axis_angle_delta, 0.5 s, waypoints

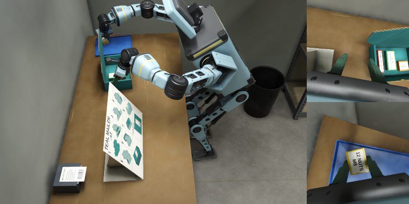R 691 -419 22, 12 -28 -95, -92 -40 0, 46. L 623 183 178, 49 -12 -86, -22 -97 2, 56. Base. Camera 524 1439 1323, -6 -68 -74, -99 13 -4

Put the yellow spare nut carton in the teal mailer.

right position: -0.2 0.1 2.6; rotation: -0.08 0.13 0.99 0.2; gripper: 4.3
